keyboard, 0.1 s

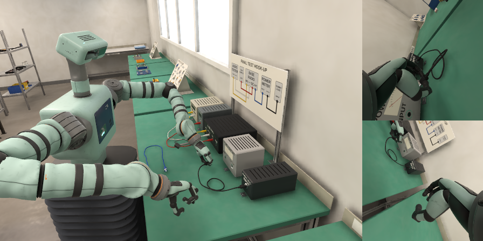R -13 503 499, 31 94 -11, 77 -18 61, 16, tips 14 20 91, 14 59 92, 5 37 62. L 81 642 894, 31 95 -7, -54 24 80, 4, tips 16 -27 90, 17 -48 92, 5 -38 53. Base. Camera 1553, -3 42 91, 100 7 0

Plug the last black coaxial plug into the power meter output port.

R> x1 L> f1 s2 i2 e3 x4
